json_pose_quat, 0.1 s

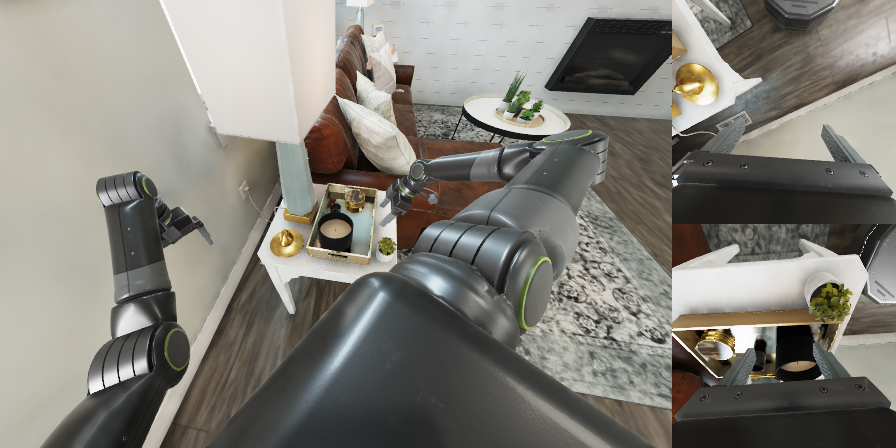R 338 -583 778, 35 23 -91, -55 84 0, 82. L 597 -47 871, 0 0 -100, 0 100 0, 110. Camera 106 -63 1354, 43 -49 -76, -75 -66 0
{"right": {"position": [0.338, -0.583, 0.778], "rotation": [0.207, -0.280, 0.935, 0.062], "gripper": 0.082}, "left": {"position": [0.597, -0.047, 0.871], "rotation": [0.002, 0.000, -1.000, -0.001], "gripper": 0.110}}

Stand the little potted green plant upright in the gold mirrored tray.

{"right": {"position": [0.289, -0.578, 0.768], "rotation": [0.212, -0.304, 0.926, 0.072]}, "left": {"position": [0.597, -0.047, 0.872], "rotation": [0.001, 0.000, -1.000, 0.000]}}
